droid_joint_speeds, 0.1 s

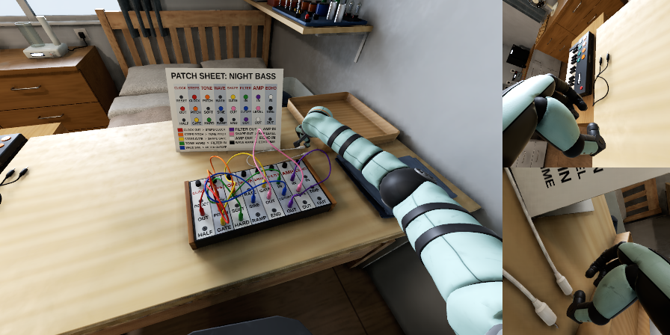R joints 68 42 -45 55 56 -67 31, 723 -324 831, 5 -35 -94, 99 16 0, 13, tips 14 22 91, 14 57 91, 5 37 62. L joints 133 109 -126 110 -141 90 -138, 455 532 1008, -12 12 -98, -71 -70 0, 12, tips 14 -22 91, 14 -57 91, 5 -37 62. Torso joints 200. Base. Head -9 37. Camera 173 -12 1319, 66 -12 -74, -15 -99 3

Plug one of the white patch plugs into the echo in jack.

[0.00, 0.00, 0.00, 0.00, 0.00, 0.00, 0.00, 0.84, 0.000, 0.000, 0.000, 0.000, 0.000, 0.000, 0.000, 0.000, 0.000, 0.00, 0.00, 0.00, 0.00, 0.00, 0.00, 0.00, 0.85, 0.000, 0.000, 0.000, 0.000, 0.000, 0.000, 0.000, 0.000, 0.000, 0.000, 0.000, 0.000, 0.00, 0.00, 0.00]
